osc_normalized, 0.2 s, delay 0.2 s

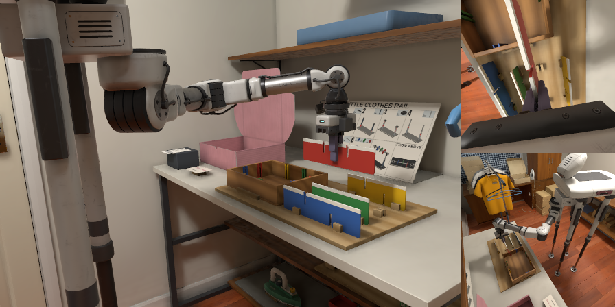R 777 134 149, -1 0 -100, 96 28 -1, 3. Base. Camera 227 -753 374, 26 95 -20, 96 -27 -5

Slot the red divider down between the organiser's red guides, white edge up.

[-0.107, 0.291, -0.008, 0.000, 0.000, 0.000, 1.00, 0.000, 0.000, 0.000]
